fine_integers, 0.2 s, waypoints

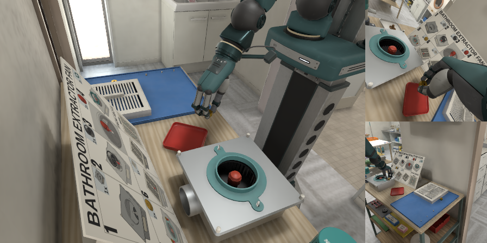R 541 158 137, 0 -1 -100, 96 29 0, 13, tips 15 32 124, 21 60 125, 4 59 126. Base. Camera 837 544 496, -38 -67 -64, -89 45 5
54123,15757,13747,18729,25213,-105,1308,1544,3170,12403,2098,6009,12494,381,5947,12553,0,0,0

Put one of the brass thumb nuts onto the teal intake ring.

54787,21660,13665,17573,26062,40,0,1642,4542,12007,2039,5277,12270,424,5380,12331,0,1,0
